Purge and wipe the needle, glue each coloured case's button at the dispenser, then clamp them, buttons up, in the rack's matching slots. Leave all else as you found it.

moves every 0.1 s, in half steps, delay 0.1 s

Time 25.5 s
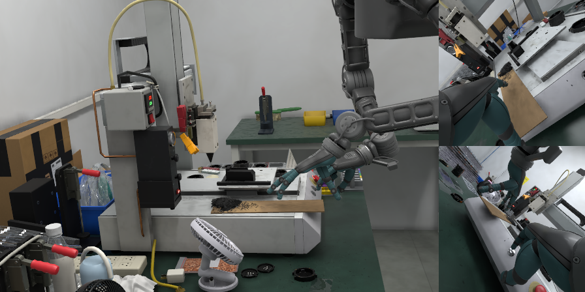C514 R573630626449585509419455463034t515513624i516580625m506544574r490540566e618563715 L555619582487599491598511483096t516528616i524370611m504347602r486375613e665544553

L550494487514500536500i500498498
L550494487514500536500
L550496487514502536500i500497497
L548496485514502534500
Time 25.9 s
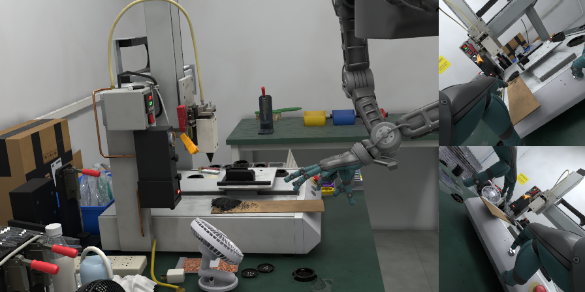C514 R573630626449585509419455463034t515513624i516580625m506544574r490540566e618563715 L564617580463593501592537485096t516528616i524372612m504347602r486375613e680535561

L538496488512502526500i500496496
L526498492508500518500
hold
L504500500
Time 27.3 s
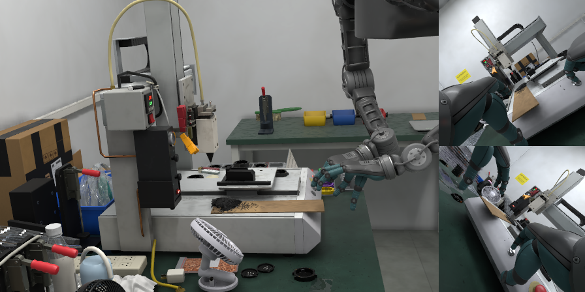C514 R573630626449585509419455463034t515513624i516580625m506544574r490540566e618563715 L569618580438578509577562488086t515503624i521404625m504402625r488404621e682536574

L498518512506500536500i500512500m500513500r500513500e466538516
L498518510506500536500t500496499i500511500m500512500r500512500e460540496
L498518508504500536500t500492500i500510500m500512500r500512500e454542488
L498518508504500536500t500489500i500512500m500512500r500512500e448544489
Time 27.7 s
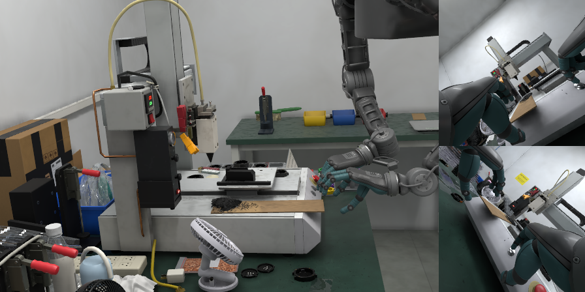C514 R573630626449585509419455463034t515513624i516580625m506544574r490540566e618564715 L569621582420559512559581491062t515494625i521417626m504417625r487421621e674544575

L496518510504500536500t500490500i500512500m500512500r500507500e440544489
L496520510504500536500t500490500i500506500m500511500r500505500e432546489
L496518508504500534500t500490500i500506500m500505500r500503500e426544491
L494516506504500528500t500500499i500502500m499500500e430538499
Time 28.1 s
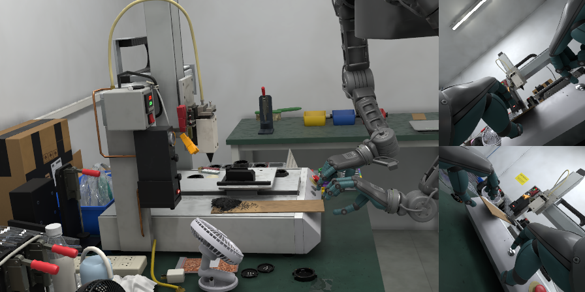C514 R573630626449585509419455463034t515513624i516580625m506544574r490540566e618564715 L568624584408536513536593494037t515482625i521429626m504431625r487431622e660554574

L490512506504500520500t500490498i500509498m500504499
L484508506502500512500t500495500i500501500m500502500
L480502506t501486498i500507498m500503499
L474500504t502475492i499513496m500507498
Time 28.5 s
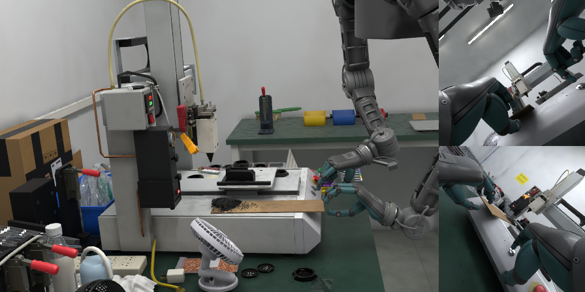C514 R573630626449585509419455463034t515513624i516580625m506544574r490540566e618564715 L565625585404524514523597497025t515474624i521435625m504433625r487432621e651558575

L472500504t499502501i500498501m500499501
L474502504
L482500504t499515504i501489502
L492500502t500506501i500496500
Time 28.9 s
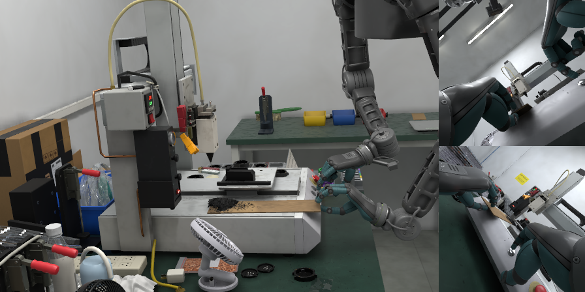C514 R573630626449585509419455463034t515513624i516580625m506544574r490540566e618564715 L560625586404524514523597496022t515471624i521435626m504433626r487432621e649559575

L498500500i500499500
hold
hold
Lt500494500i500505500m500506500r500505500
Li500506500
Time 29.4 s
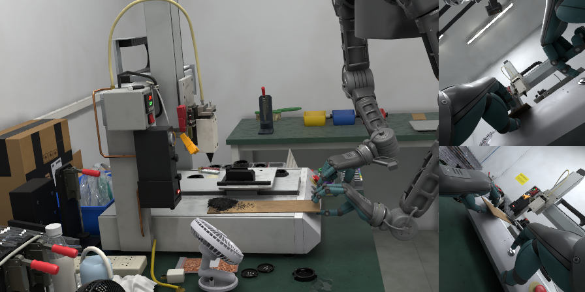C514 R573630626449585509419455463034t515513624i516580625m506544574r490540566e618564715 L559625586404524514524597496026t515474624i521433626m504433626r487432621e648559575

Li500506500m500506500r500505500
Lt500495500i500506500m500506500r500505500
Lt500496500i500506500m500506500r500505500
Lt500495500i500506500m500506500r500505500
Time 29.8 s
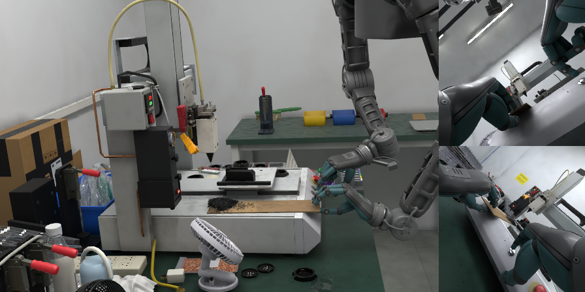C514 R573630626449585509419455463034t515513624i516580625m506544574r490540566e618564715 L559625586404524514524597496011t515467625i521440626m504441626r487439622e648559575

Lt500495500i500506500m500506500r500505500
Lt500495500i500506500m500506500r500505500
Lt500495500m500502499r500505500
Lt500492498i499506498m500504498r500508500
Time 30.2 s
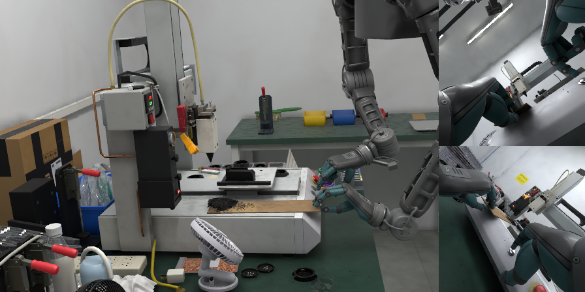C514 R573630626449585509419455463034t515513624i516580625m506544574r490540566e618564715 L559625586404524514524597496001t515463625i521446627m504446627r487446622e649559575

Lt502477490i499515493m500508495
Lt505463479i498523488m501513493r501506497
L500496498t506459475i497524486m501513492r502508496
L498486492500500502500i496524487m501514493
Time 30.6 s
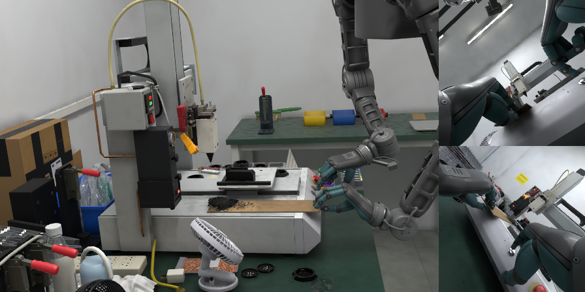C514 R573630626449585509419455463034t515513624i516580625m506544574r490540566e618564715 L559625586404524514523597496000t515461624i522449626m504448625r487449622e649559575

L500474490502500508500m501513493r501506497e508494480
L500464490504500520500i497525487m502512494e492500480
L502460494504500528500
L502458498504500534500
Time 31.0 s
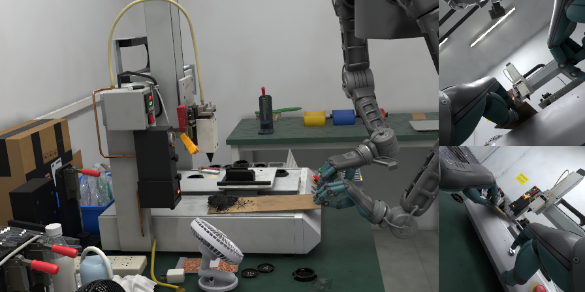C514 R573630626449585509419455463034t515513624i516580625m506544574r490540566e618564715 L559619584402515514514599498000t517459624i522447626m506449625r487451621e648559572

L504460500504500534500t504462477i497527485m497513493
L502460498504500534500
L500464498504500530500
L500474498504500522500
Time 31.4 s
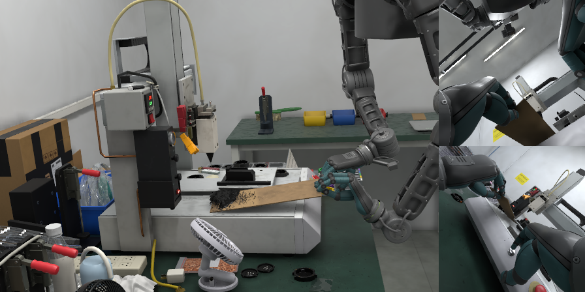C514 R573630626449585509419455463034t515513624i516580625m506544574r490540566e618564715 L560610584401491514491600501000t518458623i522446626m509449626r487452621e642561573

L500484500502500514500t502463478i497529484m496514492
hold
hold
hold
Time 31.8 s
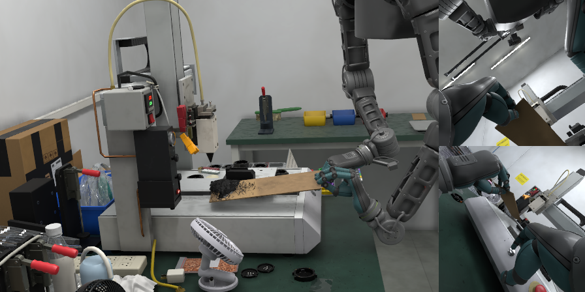C514 R573630626449585509419455463034t515513624i516580625m506544574r490540566e618564715 L560607584402483514483599502000t517458623i521446626m506449626r487452621e640561574

hold
hold
L482490500494502498500
L462478502488506496500
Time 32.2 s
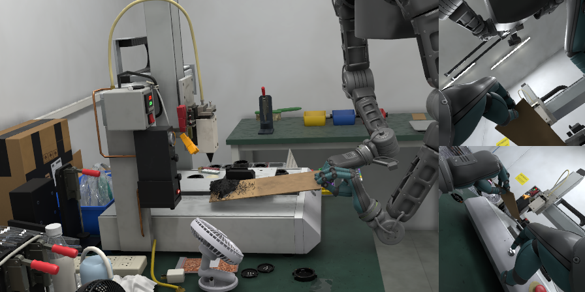C514 R573630626449585509419455463034t515513624i516580625m506544574r490540566e618564715 L559606584402484515484599501000t517458623i521446626m506449626r487452621e641561573

L446468501484508496500
L438464503482510494500t502464479i497530484m499513492
L434462505480510494500
L434462505480510494500
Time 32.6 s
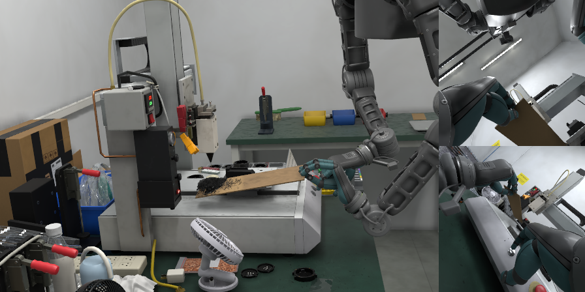C514 R573630626449585509419455463034t515513624i516580625m506544574r490540566e618564715 L547600585403490523487599490000t517458623i521446626m504449625r487452621e643560567

L438466505484508496500t502464479m501511494
L446474507488504496500
L460484508
L476492506
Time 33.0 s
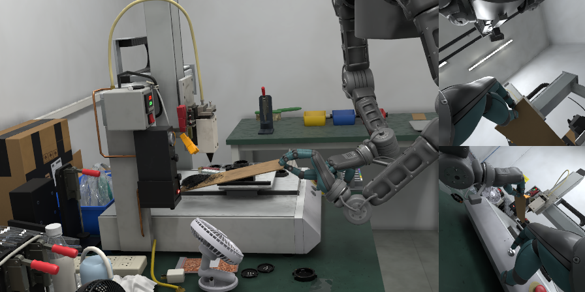C514 R573630626449585509419455463034t515513624i516580625m506544574r490540566e618564715 L536594586404495527489598481000t517458623i521446626m501450625r487452621e641559563

Lt501464479i497531483
hold
L500500500
hold
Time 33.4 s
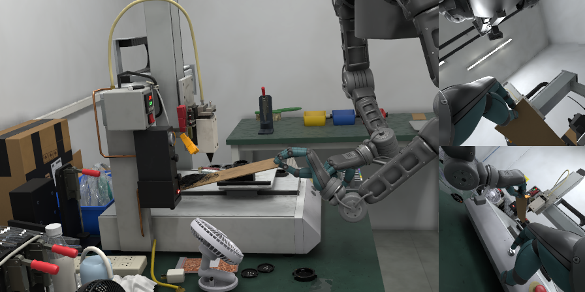C514 R573630626449585509419455463034t515513624i516580625m506544574r490540566e618564715 L535594587404495527489598481000t517458623i521446626m501450625r487452621e640559564

hold
R500504502 Lt500465480
R498512508
R496516512
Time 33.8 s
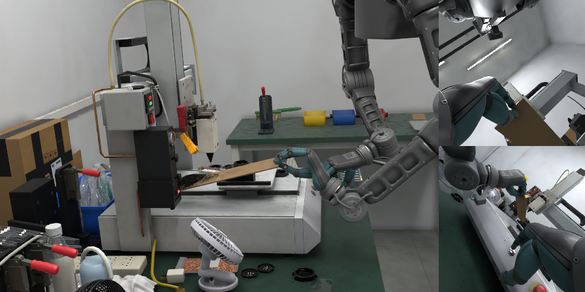C514 R573631627449585509419455463034t515513624i516580625m506544574r490540566e618564715 L535594587404495527489598481000t516458623i521446626m501450625r487452621e640560564

R492514508
R494508502
R494504500 Lt499465479m504511493r501503499
R496504500i499500500
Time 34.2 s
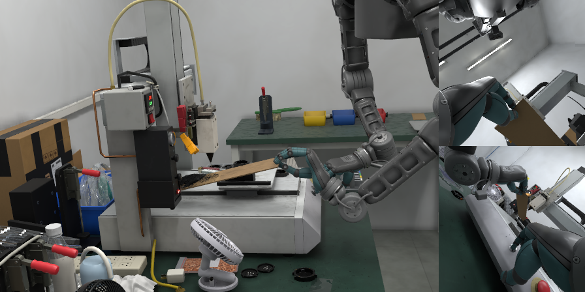C514 R572633628449585509419455463034t515513624i516580625m506544574r490540566e617564715 L535594587404495527489598481000t517458623i521446626m503449625r487452621e640559564

R496504502
R496502500
hold
R496502502
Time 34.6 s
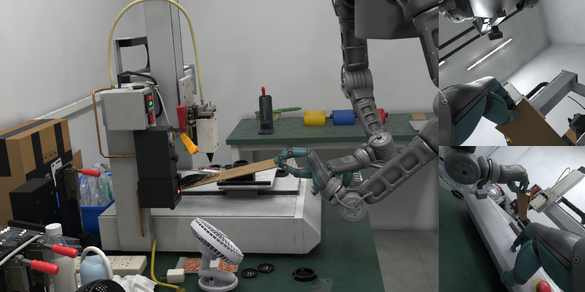C514 R571634628448585509419455463034t515513624i515580625m506544574r490540566e617564715 L535594587404495527489598481000t517458623i521446626m508449626r488451621e640560564

hold
hold
hold
R496504502
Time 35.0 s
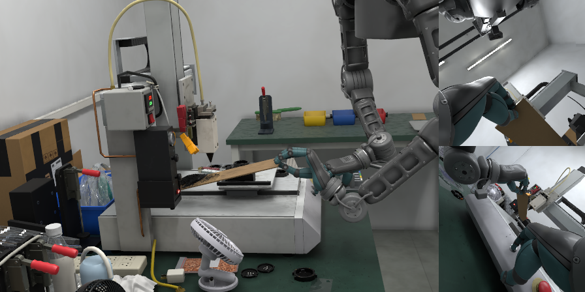C514 R571634628448585509419455463034t515513624i515580625m506544574r490540566e617564715 L535594587404495527489598481000t517458623i521446626m508449626r488451621e640560564

hold
Ri500501500
R498502502
Lt498465480m497513493r501505498
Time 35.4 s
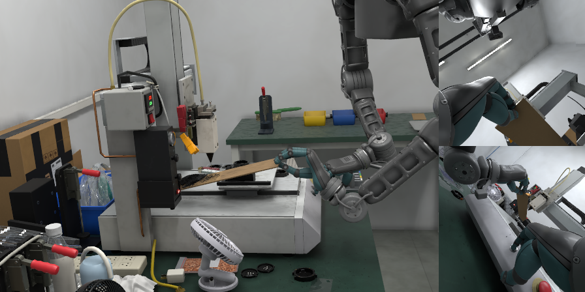C514 R571634628448585509419454463034t515513624i515580625m506544574r490540566e617564715 L535594587404495527489598481000t517458623i521446626m508449626r488451621e640560564

hold
R496502502
Ri500501500 Li497531482m503510494
hold
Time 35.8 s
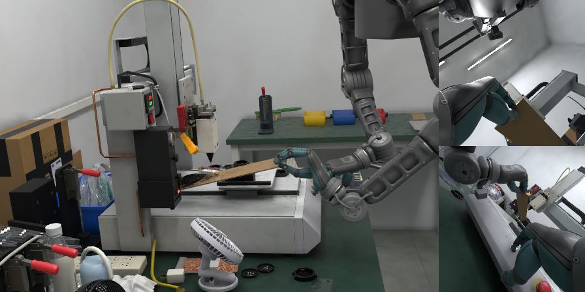C514 R571634628448585509419455463034t515513624i515580625m506544574r490540566e617564715 L535594587404495527489598481000t516458623i521446626m502450625r488452621e640560564

Ri500502501
hold
hold
R496504502
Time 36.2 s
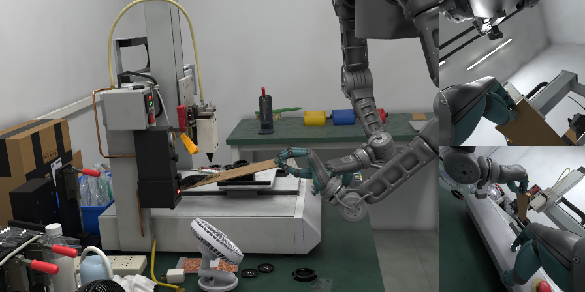C514 R571634628448585509419455463034t515513624i515580626m506544574r490540566e617564715 L535594587404495527489598481000t516458623i521446626m504449626r488451622e640559564

hold
hold
R496502502
hold
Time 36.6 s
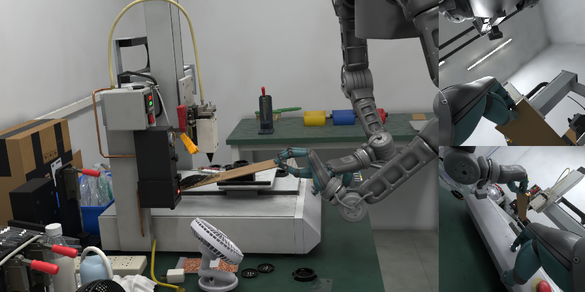C514 R572634628448585509419454463034t515513624i515580626m506544574r490540566e617564715 L535594587404495527489598481000t516458623i521446626m504449626r488451622e640560564

Ri500503499
hold
hold
R498502500
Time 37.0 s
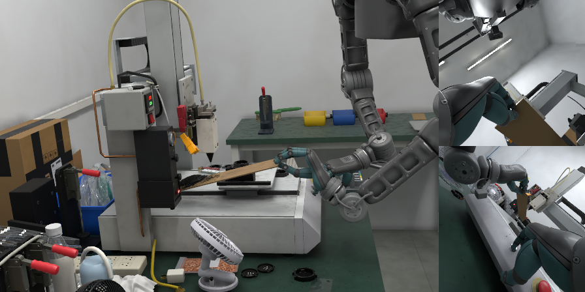C514 R571634628448585509419455463034t515513624i515580625m506544574r490540566e617564715 L535594587404495527489598481000t516458623i521446626m504449626r488451622e640560564

Lt498465480r501506497
R496502500
Ri499502501
hold
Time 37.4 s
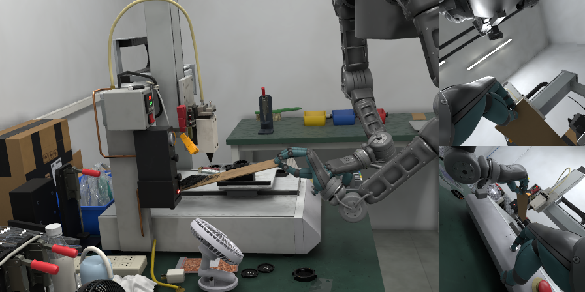C514 R571634628448585509419455463034t515513624i515580625m506544574r490540566e617564715 L535594587404495527489598481000t516459623i521447626m504449626r488451622e640559564

hold
R502496500
R510488500 L496498502
R520474498 L488494510502500502500
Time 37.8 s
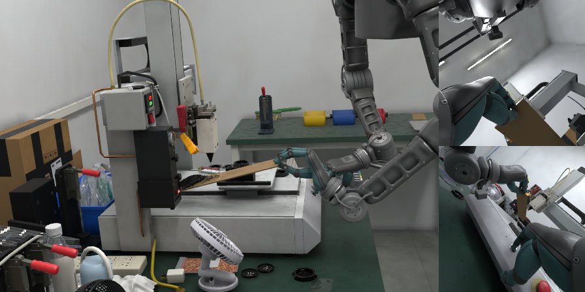C514 R572633628448585509419455463035t515513624i515582626m506544574r490540566e618564716 L534594587404495527489598481000t516459623i521447626m504449626r488451622e640560564

R524462496i501500500 L478490518504500502500
R520444496i501498499 L468486526508498500500
R510432498 L464482528508496500500
R504440500i500499500 L472478522506498500500
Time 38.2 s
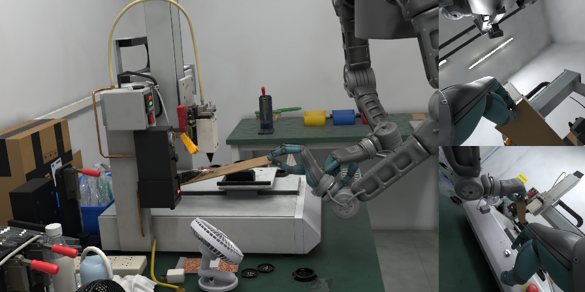C514 R576622627449585509419455463034t515513624i515580625m506544574r490540566e621563719 L529591592403493525489598485000t516459623i521447626m504449626r488451622e637561567

R502458500 L484478512
R502480500 L496478502502500500500t497466481r501507496
R502492500 L502482496
L506486490
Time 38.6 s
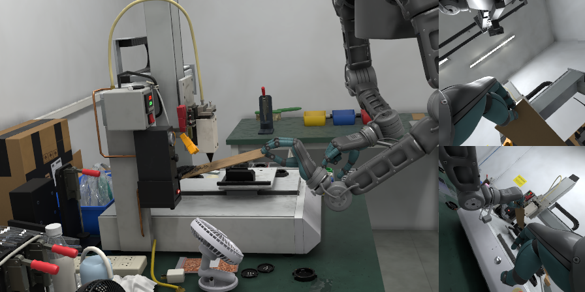C514 R576617627449585509418455463034t515513624i515580626m506544574r490540566e622562721 L527587593403493525490599487000t516459624i521447626m504449626r487451622e639561567

L512492484
L514494480
L514496482r503508496
L514494482
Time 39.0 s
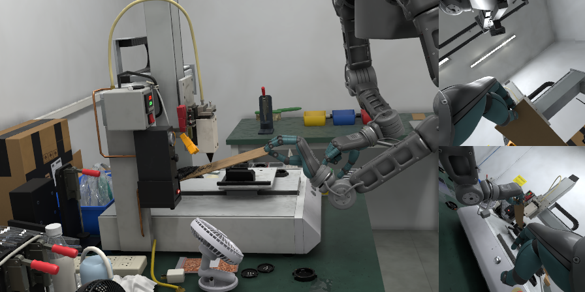C514 R577616627449585509419455463034t515513624i515580626m506544574r490540566e622562721 L529586589403493525490599487000t516459624i521447626m504449626r487451622e642559565

L514496480
L514496480i497531482r501507496
L512496482
L510496486
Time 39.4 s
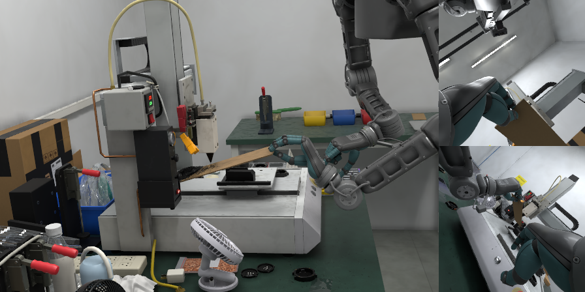C514 R576616627449585509419455463034t515513624i515580626m506544574r490540566e622562721 L532585586403493525490599487000t516459624i521447626m504449626r488451622e644558563

L508498490
hold
hold
hold
R482492498494508496500 L506512504500498502500
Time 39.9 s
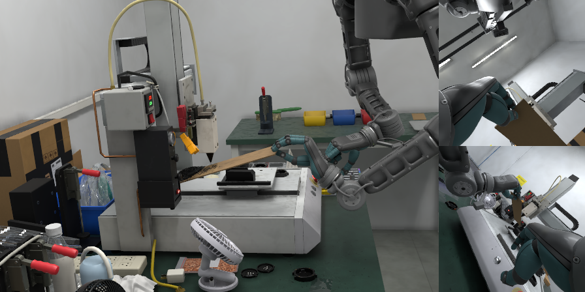C514 R576616627449585509419455463034t515513624i515580626m506544574r490540566e622562721 L533585584403493525490599487000t516459624i521447626m504449626r488451622e645558562

R464484496488516492500 L516528508
R448474495482522490500 L528542510502498502500
R442472495478526488500e490504484 L542550506506498502500
R438468495476528486500e488504480 L562558497510496504500
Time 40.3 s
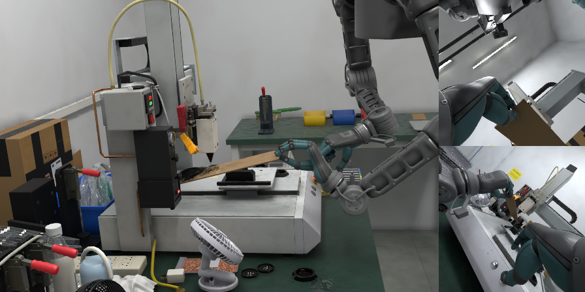C514 R569613626454589507413457477034t515513624i515580626m506544574r490540566e621563718 L537591585403492524489599488000t516459624i521447626m504449626r488451621e644559565

R436468497476528486500 L576560489514494508500
R436468497476528486500 L580558485516494508500
R436470497476528486500 L574554485516496504500
R436470495476528486500 L554548489512496496500
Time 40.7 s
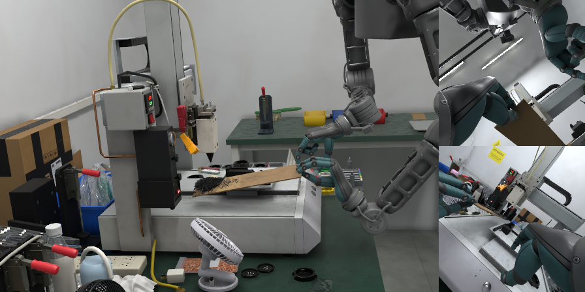C514 R556607625464593499407464503034t515513624i515580626m506544574r490540566e620564713 L552602583403486519485599497000t516459624i521447626m504449626r488451621e642560570

R436470495476530486500 L534544494506498486500
R436470495478530486500 L516540498502498478500
R438472495478528486500e484502460 L508538498498498474500
R436478497478526486500e480500462 L502536500496498472500
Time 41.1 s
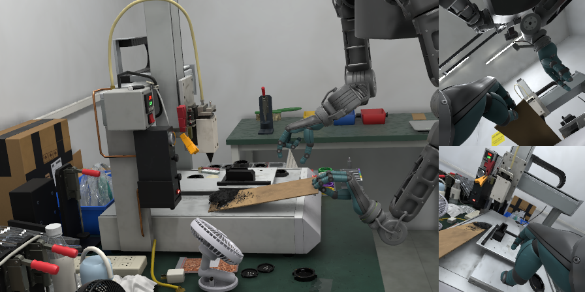C514 R544601624472596490407476528034t515513624i515580626m506544574r490540566e617564705 L559612582402496517496600501000t515459624i521447626m504449626r488451621e644560571

R434486497478526488500e474500464 L498534502496498472500
R434498495480524488500e454500472 L498534502496500470500m501509495r501506497
R432510495482520490500e432500487 L498532502496500472500
R430520497484518490500e426496491 L498528508496500480500
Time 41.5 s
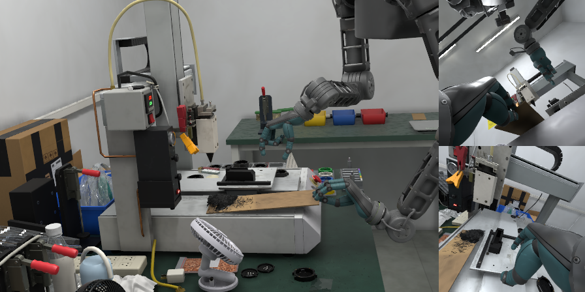C514 R530599623478595480412490546034t515513624i515580626m506544574r490540566e608564699 L559620582403517516516599497000t515461624i521449625m505449625r488451621e649558570

R432526497486518492500e432494489 L500524514498500488500t498462479i497528484
R448522497488514494500e448494491 L500518512
R464514496492510496500e464494494 L502512508
R484506498e480496498
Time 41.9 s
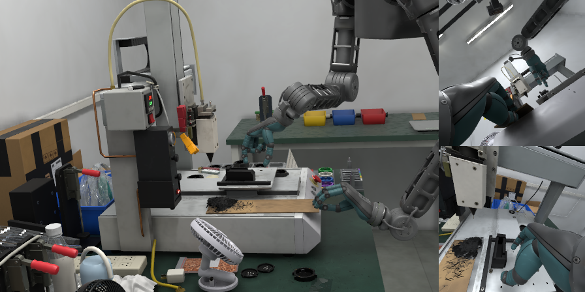C514 R518604622480594473418499557034t515513624i515580626m506544574r490540566e597563698 L558624584404524516523597496000t514462625i521450625m506450625r488452621e648559571

R494502500
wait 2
Lt499469485i498520489m499506497r501504498
Lt499489496i499507497m500502499r500502499
Lt500501500i500499500m500499500r500499500
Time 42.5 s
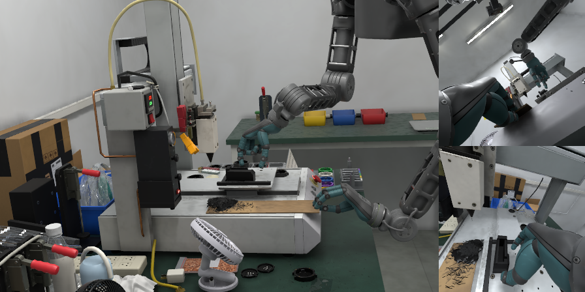C514 R517604622480594472418500558034t515513624i515580626m506544574r490540566e596562698 L559625585404524516523597496000t514462625i521450625m505450625r488451621e648559572

Lt500503500i500497500m501497500r500497500
Lt500504500i500495500m501495500r500495500
Lt500513499i500483500m500486500r500482500
Lt500511499m499486500r500485500
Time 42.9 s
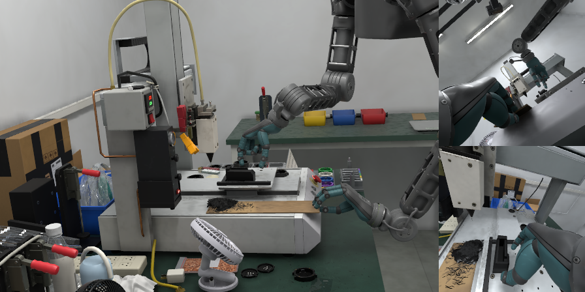C514 R517604622480594472418500558034t515513624i515580626m506544574r490540566e596563698 L559625585404524516524597496006t514467625i521446625m506445625r488447621e648559571

Lt500506499i500489500r500488500
Li500497500m499496500
Lt500498500m499499500
L502500500
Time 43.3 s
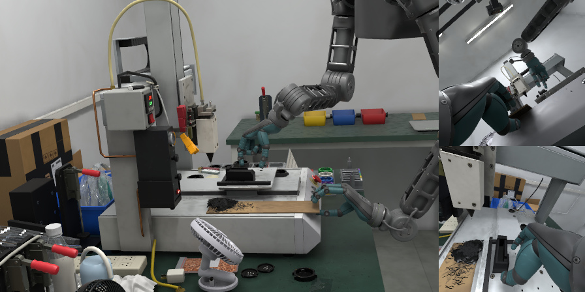C514 R517604622480594472418500558034t515513624i515580626m506544574r490540566e596563698 L559625585404524516524597496027t515475624i521432625m504433625r488432621e648559571

L510502498
L522502496
L534502494500500498500
L538502494500502496500
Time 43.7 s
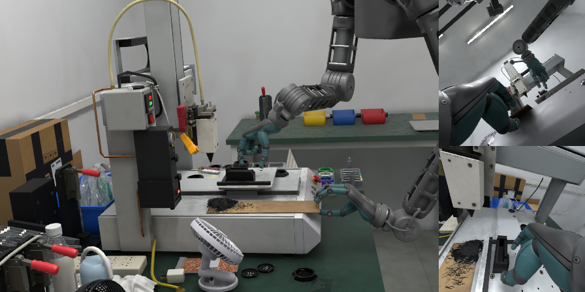C514 R517604622480594472418500558034t515513624i515580626m506544574r490540566e596563698 L563625584404524516524597496026t515474624i521432625m504433625r488432621e650558571

L530496492498502488500
L518490492496500478500
L508484490496500470500
L504484490496500466500
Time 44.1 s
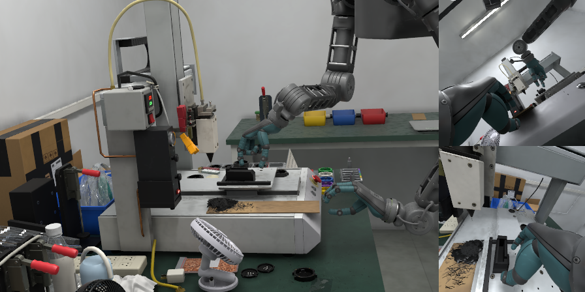C514 R517604622480594472418500558034t515513624i515580626m506544574r490540566e596563698 L567624582409538516537593493026t515474624i521432625m504433625r488432621e661552567

L502482490494500464500
L502482490494500464500
L502482490494500464500
L502482492496500466500
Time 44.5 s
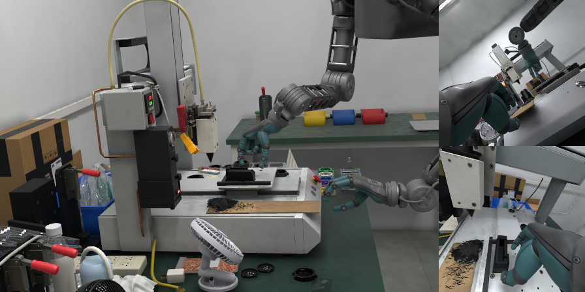C514 R517604622480594472418500558034t515513624i515580626m506544574r490540566e596563698 L568621580422560514560580489026t515474624i521432625m504433625r488432621e673542562

L502482492494500466500
L500482492494500464500
L498482490494500464500
L500484490496500466500
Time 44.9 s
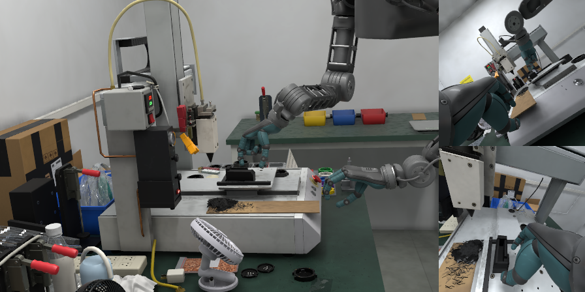C514 R517604622480594472418500558034t515513624i515580626m506544574r490540566e596563698 L568618578439579511578562486026t515474624i521432625m504433625r488432621e679534558

L500488492496500474500
L500492496496500482500
R500500500 L500496500498500490500
hold
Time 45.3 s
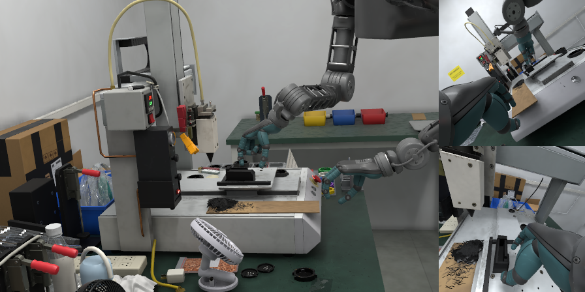C514 R517604622480594472418500558034t515513624i515580626m506544574r490540566e596563698 L569617577451587509586549485026t515474624i521432625m504433625r488432621e681531556

hold
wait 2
R498512500
R494526498498498498500
R492536498
